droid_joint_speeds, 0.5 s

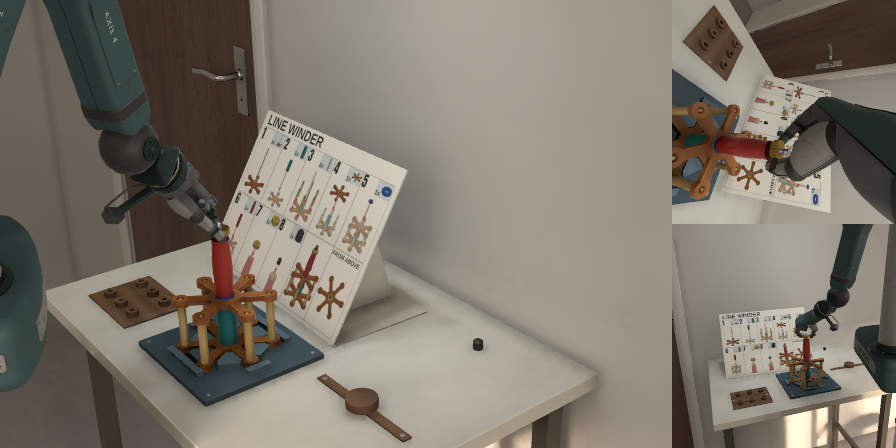R joints -44 27 138 -35 -48, 407 318 974, 56 -8 -82, 16 99 1, 14, tips 15 26 125, 15 66 125, 6 43 72. Torso joints 716. Camera 184 -971 1538, 28 87 -40, 95 -31 -3

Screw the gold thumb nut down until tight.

[0.16, -0.03, -0.17, 0.51, 1.89, 1.00, 0.000, 0.004, -0.001, 0.000, -0.003, 0.000, 0.000, 0.001, -0.009, 0.000]
